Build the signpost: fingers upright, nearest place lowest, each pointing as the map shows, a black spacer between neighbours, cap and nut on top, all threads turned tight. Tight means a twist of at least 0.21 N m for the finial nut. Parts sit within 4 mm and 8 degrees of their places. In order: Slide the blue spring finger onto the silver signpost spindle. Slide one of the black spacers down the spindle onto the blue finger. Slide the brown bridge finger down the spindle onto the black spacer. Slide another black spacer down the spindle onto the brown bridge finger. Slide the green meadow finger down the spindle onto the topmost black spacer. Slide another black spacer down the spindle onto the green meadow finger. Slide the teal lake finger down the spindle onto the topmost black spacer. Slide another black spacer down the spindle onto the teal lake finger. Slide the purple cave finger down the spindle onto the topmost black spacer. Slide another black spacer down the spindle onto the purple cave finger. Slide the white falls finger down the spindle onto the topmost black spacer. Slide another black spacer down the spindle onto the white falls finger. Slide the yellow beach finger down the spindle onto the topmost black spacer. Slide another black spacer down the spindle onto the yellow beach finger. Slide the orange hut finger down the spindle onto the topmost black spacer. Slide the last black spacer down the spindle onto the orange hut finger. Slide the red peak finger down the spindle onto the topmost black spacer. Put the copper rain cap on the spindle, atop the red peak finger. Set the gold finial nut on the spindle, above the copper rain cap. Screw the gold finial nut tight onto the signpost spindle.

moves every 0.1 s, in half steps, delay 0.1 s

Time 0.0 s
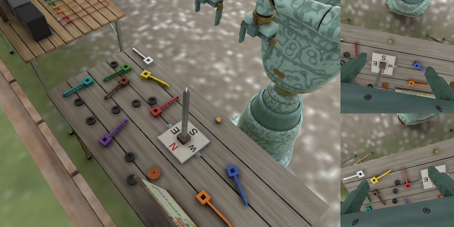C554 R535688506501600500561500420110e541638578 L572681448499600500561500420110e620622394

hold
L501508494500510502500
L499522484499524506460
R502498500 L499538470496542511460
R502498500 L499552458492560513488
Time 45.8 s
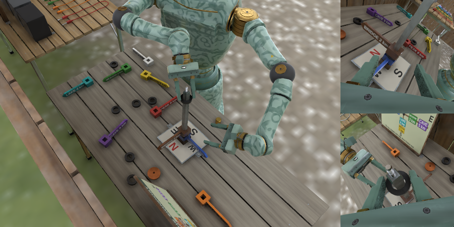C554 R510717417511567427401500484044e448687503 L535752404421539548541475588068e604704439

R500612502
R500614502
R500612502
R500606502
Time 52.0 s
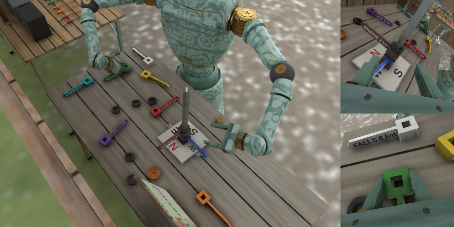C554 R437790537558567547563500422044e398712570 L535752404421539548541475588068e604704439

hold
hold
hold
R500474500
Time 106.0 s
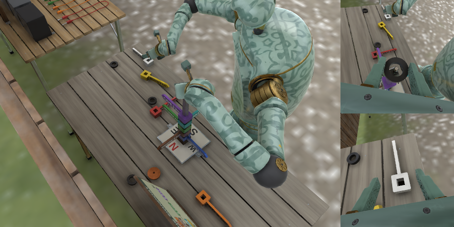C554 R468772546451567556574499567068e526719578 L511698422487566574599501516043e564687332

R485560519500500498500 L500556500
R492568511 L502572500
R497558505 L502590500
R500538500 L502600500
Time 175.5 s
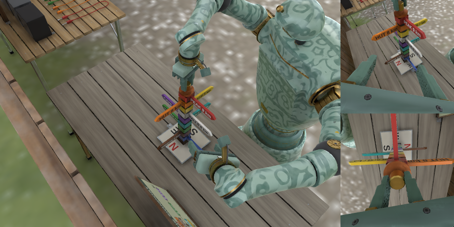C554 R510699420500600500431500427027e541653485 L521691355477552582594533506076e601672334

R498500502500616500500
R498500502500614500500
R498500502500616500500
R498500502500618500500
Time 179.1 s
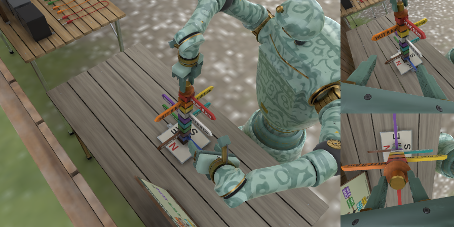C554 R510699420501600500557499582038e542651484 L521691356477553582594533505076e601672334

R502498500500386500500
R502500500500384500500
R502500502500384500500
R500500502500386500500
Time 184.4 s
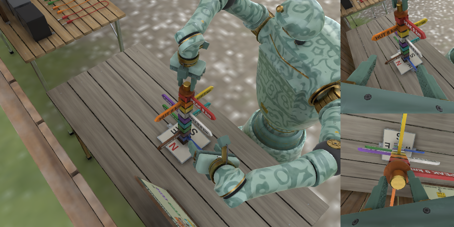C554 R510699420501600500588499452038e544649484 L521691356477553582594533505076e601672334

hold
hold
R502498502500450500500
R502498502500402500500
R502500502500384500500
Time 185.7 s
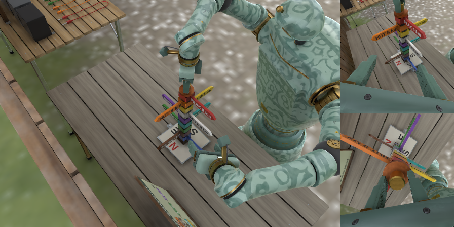C554 R510699420501600500504500600038e542652485 L521691355477553582594533506076e601672334

R500498500500382500500
R500500502500382500500
R502500502500382498500
R502498500498382500500
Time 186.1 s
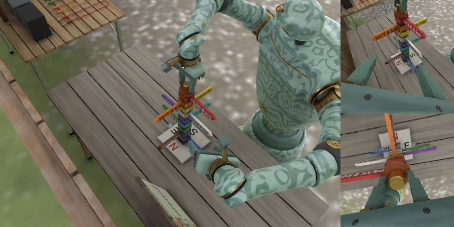C554 R510700420501600500425500566038e541653485 L521691355477553582594533506076e601672334

R500498500498382500500
R500498502500384500500
R502498502500384500500
R502498500500384500500
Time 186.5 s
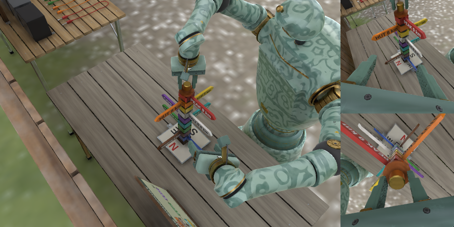C554 R510699420501600500401500483038e540653486 L521691356477553582594533505076e601672334

R502500500500384500500
R502500500500384500500
R500500502500382500500
R500498502500382500500
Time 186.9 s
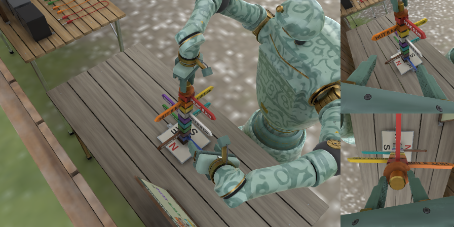C554 R510699420501600500451500413038e540654486 L521691355477553582594533505076e601672334

R502498502500390500462
R502498500500432500500
R500498500500478500500
hold
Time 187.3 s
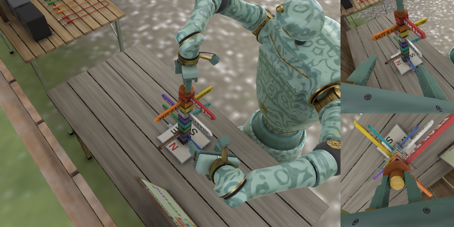C554 R510699420501600500512500401027e539654486 L521691355477552582594533506076e601672334

hold
R500498502
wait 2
R500498502500546500500
R500498502502592502500
R500498502502608502500
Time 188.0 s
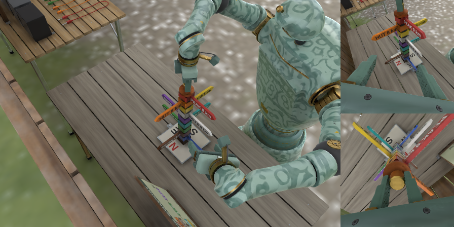C554 R510699420501600500498500400027e539654486 L521691355477552582594533506076e601672334

R500498502500608500500e506494497
R500498502500608500500
R500498502500610500500
R500498502500610500500
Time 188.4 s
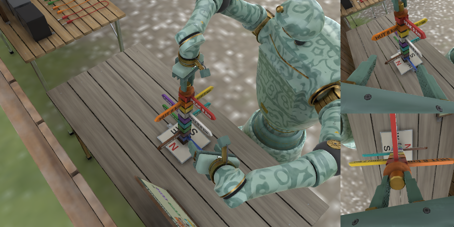C554 R510699420501600500426500432027e540653485 L521691355477552582594533505076e601672334

R500498502500610500500
R500498502500608502500
R500498502500610500500
R500498502500608500500
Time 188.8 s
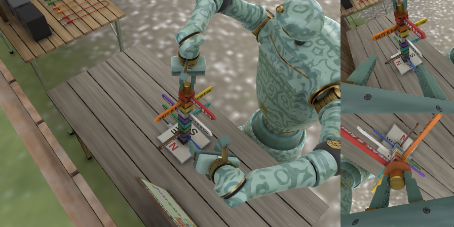C554 R510699420500600500400500509027e540653485 L521691355477552582594533505076e601672334

R500498502500610502500
R500498502500610500500
R500498502500608500500
R500498502500608502500
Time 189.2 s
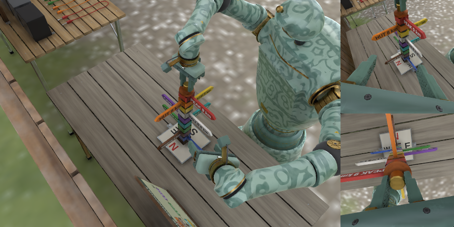C554 R510699420501600500439501580027e541653485 L521691355477552582594533506076e601672334

R500498502500610500500
R500498502500608500500e508492497
R500498502502608500500
R500498502502608500500
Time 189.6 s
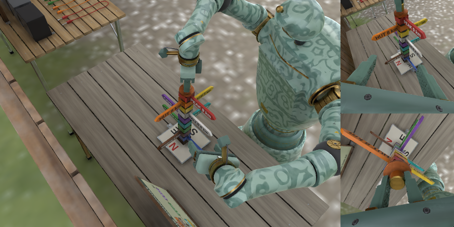C554 R510700420501600500517500599027e541652485 L521691355477552582594533505076e601672334

R500498502500610502500
R500498502500610502500
R500498502500610500500
R500498502500608500500
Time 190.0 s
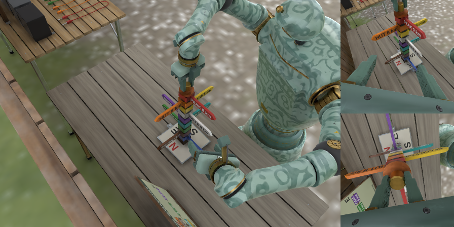C554 R510700420501600500584500554027e542651485 L521691355477552582594533506076e601672334

R500498502500608500500
R500498502500610500500
R500498502500600500511
R500498502500562500500
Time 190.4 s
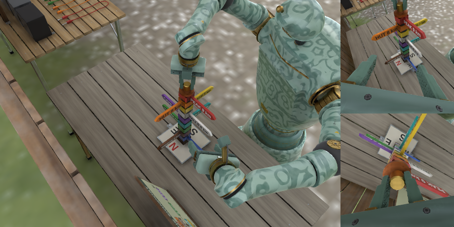C554 R510700420501600500597499475027e543650485 L521691355477552582594533506076e601672334

R500498502500522500500
R502500500
hold
hold
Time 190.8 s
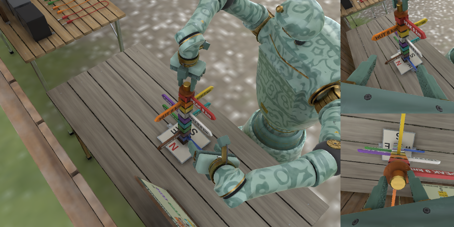C554 R510700420500600500586499449038e544650484 L521691356477553582594533505076e601672334

hold
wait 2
R502498502500452500500
R502498500502402500500
R500500500502384500500
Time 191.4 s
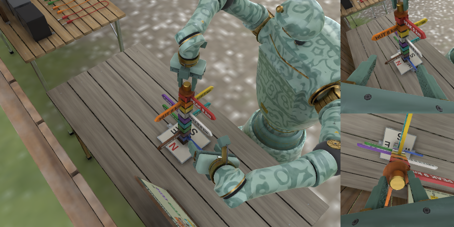C554 R510699420501600500596499472038e543650484 L521691355477553582594533505076e601672334

R502500500500382500500
R502498502500382500500
R500498502500382500500
R500498500500384500500
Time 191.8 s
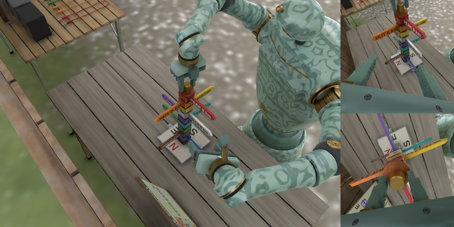C554 R510700420500600501582499557038e542651484 L521691356477553582594533505076e601672334

R502500500500384500500
R502500502500382500500
R502498502500382498500
R500498502500384500500
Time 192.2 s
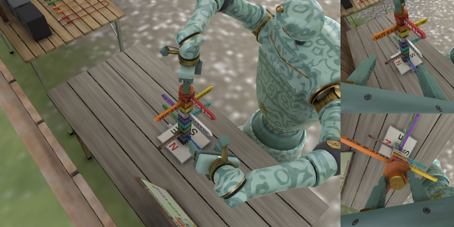C554 R510700420500600500507500600038e541652485 L521691355477553582594533505076e601672334

R500500500500384500500
R502498500500382500500
R502498500500382500500
R500498502500382500500
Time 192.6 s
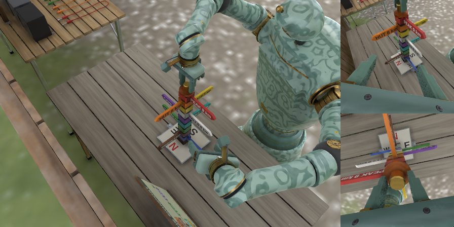C554 R510700420500600500427500568038e541653485 L521691355477553582594533506076e601672334

R500498502500384500500
R502498502500382498500
R502500500500382498500
R500500500500382500500
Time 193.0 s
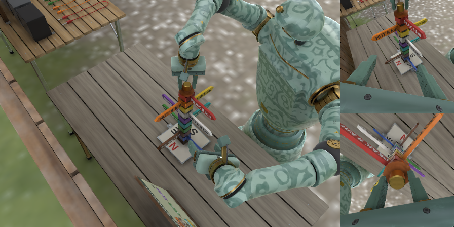C554 R510700420501600500401501487038e540654485 L521691356477553582594533505076e601672334

R500498500500382500500
R502498502500384500500
R502500502500384500500
R500500502500382500500
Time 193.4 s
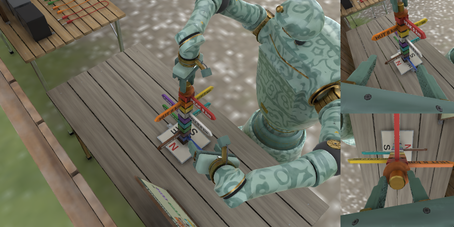C554 R510700420500600500448500415038e540654485 L521691355477552582594533505076e601672334

R502498500500390500462
R502498500500432500500
R502498500500476500500
hold
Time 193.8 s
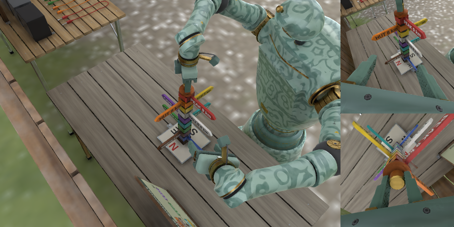C554 R510700420500600500509500400027e539654486 L521691355477552582594533505076e601672334

R502498502500502500500
hold
hold
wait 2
R502498502500546500500
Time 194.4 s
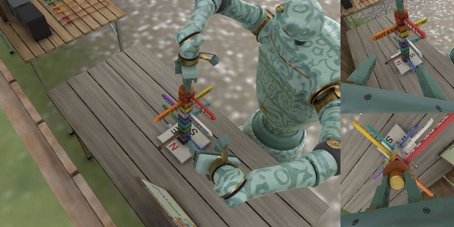C554 R510700420500600500509500400027e539654486 L521691355477552582594533506076e601672334

R502498502500592500500e505492493
R502498502500606500500
R502498502500608500500
R502498502500610500500
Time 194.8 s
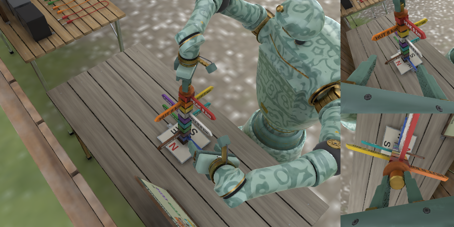C554 R510700420500600500456500410027e540653485 L521691356477552582594533505076e601672334

R502498502500610500500
R502498502500608500500
R500498500500608500500
R500498500500610500500
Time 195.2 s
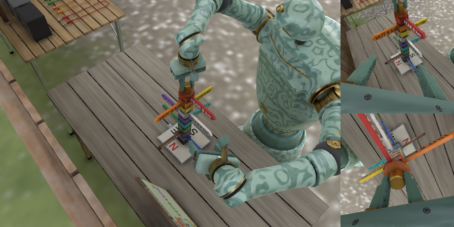C554 R510700420501600500404501471027e540653485 L521691355477553582594533505076e601672334

R500498500500610500500
R500498500500610500500
R500498502500608500500
R500498502500608500500
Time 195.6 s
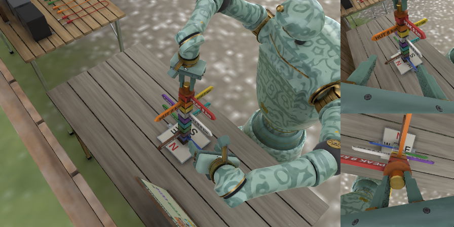C554 R510700420501600500414501551027e540653485 L521691356477553582594533505076e601672334

R500498500500608500500
R500498500500610500500
R500498500502608500500
R500498502502610500500e510492496
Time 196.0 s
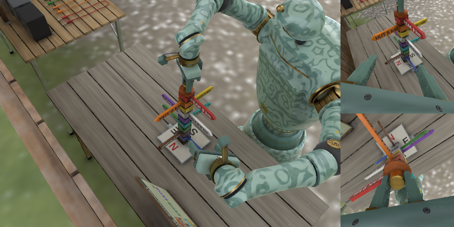C554 R510700420501600500479500598027e541653485 L521691356477553582594533505076e601672334

R500498502502608502500
R500498502502608502500
R500498502502608502500
R500498502502610500500
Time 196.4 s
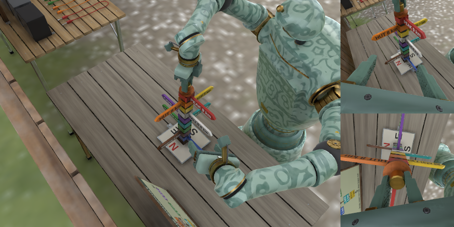C554 R510700420501600500557500582027e542651485 L521691355477552582594533506076e601672334

R500498502500610500500
R500498502500608500500
R500498502502608500500
R500498502502608500500
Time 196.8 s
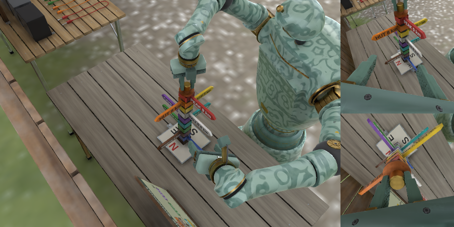C554 R510700420501600500599499513027e543651485 L521691355477552582594533506076e601672334

R500498502500602500511
R500498502500564500500
R502500502502524500500
hold
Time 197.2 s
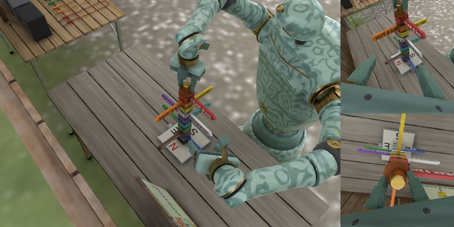C554 R510700420501600500585499448038e543650484 L521691356477553582594533505076e601672334

hold
R500498502
hold
R502498500498490500500
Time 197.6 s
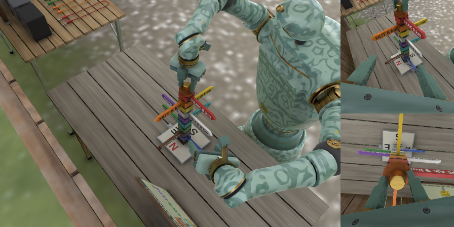C554 R510700420501600501584499446038e544650484 L521691356477553582594533505076e601672334

R502500500498450500500
R500500502498406502500
R500498502498388502500
R502498500500384500500
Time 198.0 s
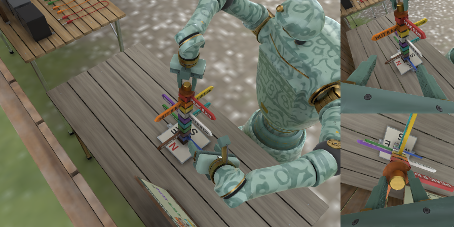C554 R510700420500600499598500480038e543650485 L521691355477552582594533506076e601672334

R502500500502384500500
R502500500500382502500
R502498502500382502500
R500498502500382500500
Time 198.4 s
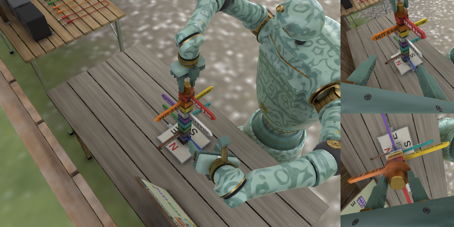C554 R510700420500600499577500564038e542652485 L521691355477552582594533506076e601672334

R500498502500382500500
R500500500500384500500
R502498500500384502500
R502498502500384502500
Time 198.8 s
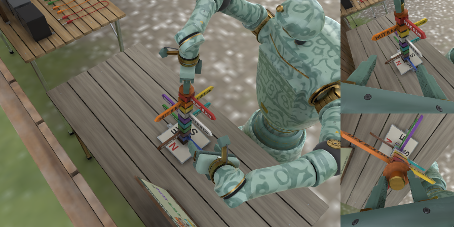C554 R510700420501600499499501600038e541653486 L521691355477553582594533506076e601672334

R502498502500382500500
R500500502500382500500
R500500500500384502500
R502498500500384502500
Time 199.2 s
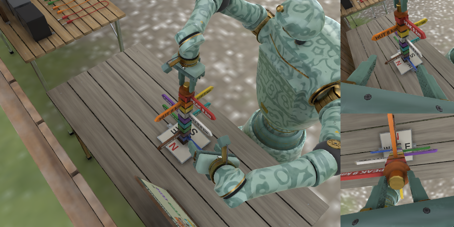C554 R510700420500600499422501562038e540653486 L521691355477553582594533506076e601672334

R502498500500382500500
R502498502500382500500
R500500502500382500500
R502500500500384500500
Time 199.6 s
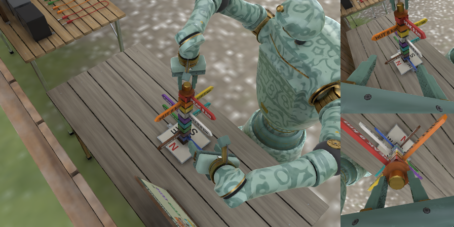C554 R510700420500600499402500478038e539654486 L521691355477553582594533506076e601672334

R502498500500384502500
R502498502500384502500
R500498502502384500500
R500498500502390500462
